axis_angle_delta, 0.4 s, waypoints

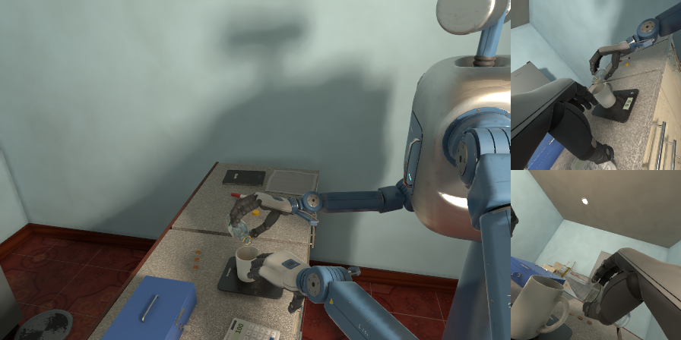R 677 -50 138, 68 48 -56, 54 19 82, 50, tips 23 30 176, 29 102 178, 5 101 178, -18 99 173, -39 99 155. L 502 195 126, 26 -23 -94, -70 63 -35, 107, tips 21 -2 177, 30 -131 178, 6 -131 178, -18 -132 173, -39 -134 152. Camera 371 963 903, 21 -87 -45, -97 -23 -3

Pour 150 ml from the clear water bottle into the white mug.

right position: 0.0 0.0 0.4; rotation: -0.77 -0.64 0.01 1.9; gripper: 3.5; thumb: 0.0 2.6 -0.6; index: 0.0 -1.3 -0.3; middle: 0.0 -0.7 -0.2; ring: 0.0 -0.2 -0.1; little: 0.0 0.0 0.0
left position: 0.0 0.0 0.0; gripper: 10.7; thumb: 0.0 0.0 0.0; index: 0.0 0.0 0.0; middle: 0.0 0.0 0.0; ring: 0.0 0.0 0.0; little: 0.0 0.0 0.1
